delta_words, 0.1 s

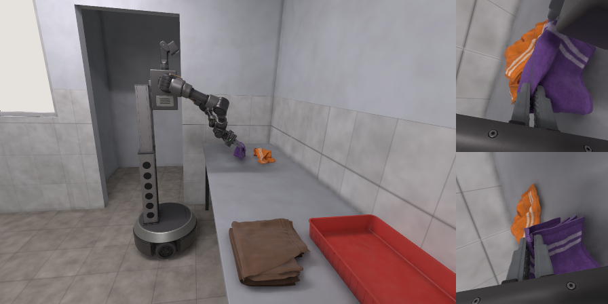R 121 495 1742, 84 54 9, -53 84 -11, 8. L 105 494 1849, 86 51 -9, -52 83 -20, 7. Base. Camera 638, 1 30 95, 100 -4 0

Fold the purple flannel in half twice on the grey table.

R right 6 down 2 away 1 tipaway 1 tipright 6 close 7 L right 6 down 2 away 2 ccw 1 tipright 6 close 3 B500500500
